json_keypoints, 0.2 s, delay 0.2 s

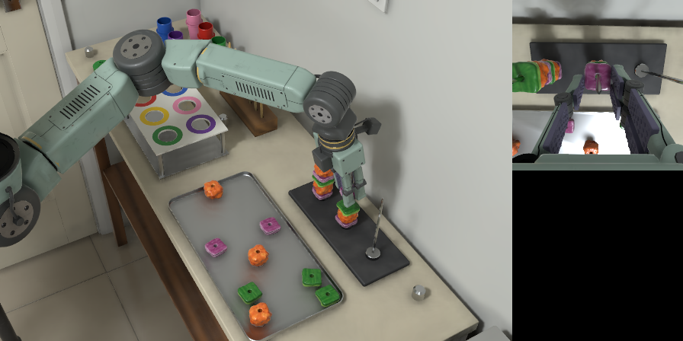R 847 -57 125, 24 5 -97, 20 -98 0, 34. Base. Camera 421 -857 1049, 21 68 -70, 95 -30 -1
{"arm": {"points": [818.0, -62.9, 241.5, 841.1, -30.5, 125.1, 852.0, -83.0, 125.0]}, "base": [0.0, 0.0, 0.000]}

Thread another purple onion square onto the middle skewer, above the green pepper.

{"arm": {"points": [817.2, -62.4, 213.3, 840.7, -31.3, 97.0, 851.1, -81.6, 97.0]}, "base": [0.0, 0.1, 0.000]}
